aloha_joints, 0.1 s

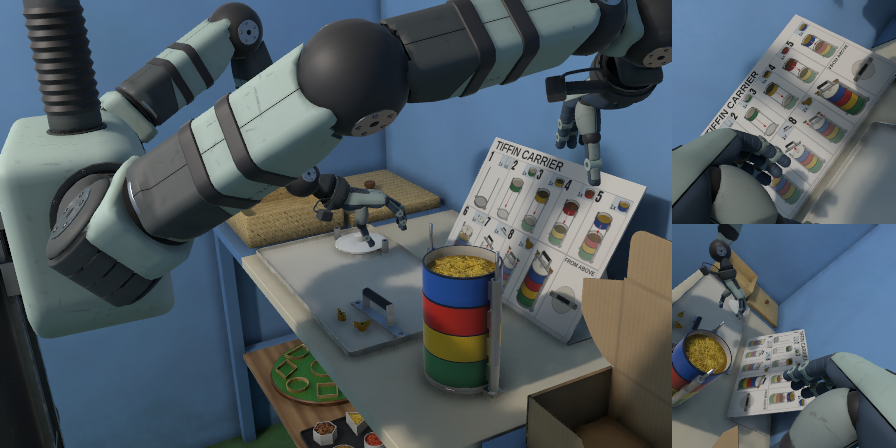R joints 133 34 39 55 20 -73 -91, 598 -245 420, 6 15 -99, 31 94 16, 81, tips 13 -10 103, 18 89 104, 3 90 105, -11 90 102. L joints 126 14 -11 113 -29 40 -32, 566 256 151, 36 -6 -93, -92 11 -37, 56, tips 12 -5 105, 17 -73 105, 3 -73 105, -10 -75 102. Torso joints 777. Base. Camera 82 -872 654, 30 88 -36, 94 -34 -6
[2.201, 0.249, -0.197, 1.966, -0.513, 0.702, -0.563, 0.69, 0.012, -0.005, 0.105, 0.017, -0.073, 0.105, 0.003, -0.073, 0.105, -0.010, -0.075, 0.102, 2.318, 0.589, 0.681, 0.963, 0.351, -1.271, -1.597, 1.00, 0.013, -0.010, 0.103, 0.018, 0.089, 0.104, 0.003, 0.090, 0.105, -0.011, 0.090, 0.102, 0.777, 0.000, 0.000, 0.000]

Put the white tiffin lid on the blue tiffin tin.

[2.162, 0.311, -0.246, 1.859, -0.485, 0.620, -0.501, 0.70, 0.013, -0.005, 0.105, 0.017, -0.074, 0.105, 0.003, -0.074, 0.105, -0.010, -0.075, 0.102, 2.318, 0.588, 0.681, 0.963, 0.352, -1.271, -1.597, 1.00, 0.013, -0.010, 0.103, 0.018, 0.089, 0.104, 0.003, 0.090, 0.105, -0.011, 0.090, 0.102, 0.777, 0.000, 0.000, 0.000]
